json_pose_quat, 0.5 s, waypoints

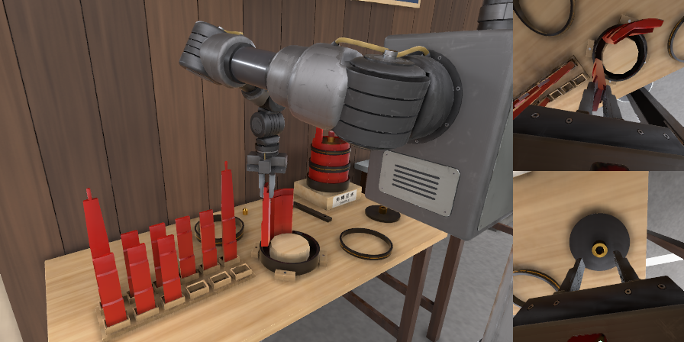R 498 -468 76, -1 0 -100, -1 -100 0, 54. L 513 114 243, -1 0 -100, -72 -70 1, 16. Base. Camera -191 620 631, 78 -52 -35, -56 -83 0
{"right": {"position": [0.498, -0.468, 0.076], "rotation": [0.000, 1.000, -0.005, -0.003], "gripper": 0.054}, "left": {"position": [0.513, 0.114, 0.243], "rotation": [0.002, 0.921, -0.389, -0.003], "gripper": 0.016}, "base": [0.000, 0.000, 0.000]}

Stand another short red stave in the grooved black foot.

{"right": {"position": [0.498, -0.467, 0.076], "rotation": [-0.003, 1.000, 0.000, 0.000]}, "left": {"position": [0.551, 0.074, 0.233], "rotation": [0.000, 0.863, -0.505, -0.001], "gripper": 0.009}, "base": [0.000, 0.000, -0.001]}
